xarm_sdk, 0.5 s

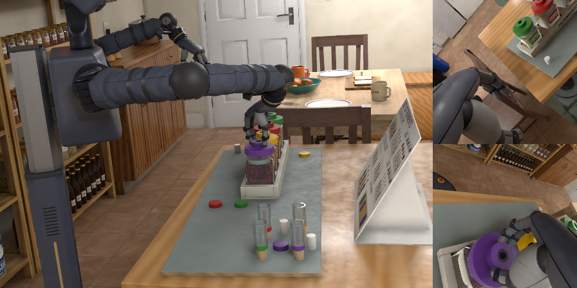R 510 -241 174, 2 1 -100, -35 94 0, 35, tips 15 21 124, 24 71 125, 6 72 125, -10 43 56, -22 42 51. L 461 411 285, 1 0 -100, -76 64 -1, 56, tips 16 -11 124, 23 -82 126, 6 -82 125, -10 -40 66, -21 -39 59. Base. Camera 28 -1897 669, 20 94 -28, 97 -23 -8
right.set_servo_cartesian([509.9, -241.0, 173.6, 179.9, 1.6, -159.3])
right.set_gripper_position(310)
right.move_thumb(14.8, 21.1, 124.2)
right.move_index(23.9, 70.6, 125.2)
right.move_middle(6.5, 71.7, 125.3)
right.move_ring(-10.5, 42.9, 56.3)
right.move_little(-21.8, 41.9, 51.1)
left.set_servo_cartesian([461.3, 411.1, 285.5, -179.6, 0.3, -130.1])
left.set_gripper_position(493)
left.move_thumb(15.6, -11.3, 124.4)
left.move_index(23.3, -81.9, 125.5)
left.move_middle(6.2, -82.1, 125.4)
left.move_ring(-9.7, -40.3, 66.3)
left.move_little(-21.0, -39.1, 59.3)
base.move(0.0, 0.0, 0.0)

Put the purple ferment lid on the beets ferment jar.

right.set_servo_cartesian([509.3, -240.0, 172.2, 179.2, 1.7, -212.1])
right.set_gripper_position(179)
right.move_thumb(18.5, 55.1, 112.3)
right.move_index(22.2, 54.1, 121.1)
right.move_middle(5.8, 53.9, 119.1)
right.move_ring(-10.7, 43.2, 56.1)
right.move_little(-21.1, 41.1, 51.9)
left.set_servo_cartesian([461.4, 411.0, 285.0, -179.7, 0.3, -130.1])
left.move_thumb(16.1, -11.3, 124.3)
left.move_index(22.9, -81.9, 125.5)
left.move_middle(6.3, -82.0, 125.3)
left.move_ring(-9.8, -40.4, 65.8)
left.move_little(-20.8, -39.1, 59.4)
